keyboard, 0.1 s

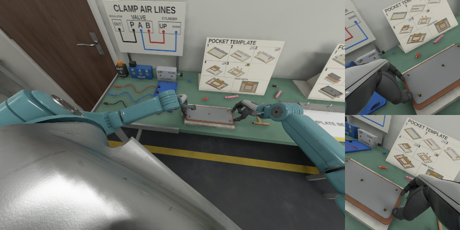R 330 496 359, -30 95 6, 13 -2 99, 25, tips 15 19 124, 15 75 125, 6 43 74. L 74 496 393, 31 95 -1, -12 3 -99, 23, tips 15 -21 125, 16 -74 126, 6 -43 74. Base. Head 38 54. Camera 536, 0 81 59, 100 0 0

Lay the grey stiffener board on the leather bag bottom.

R> d2 z4 L> a1 z8 thumb 0 1 0
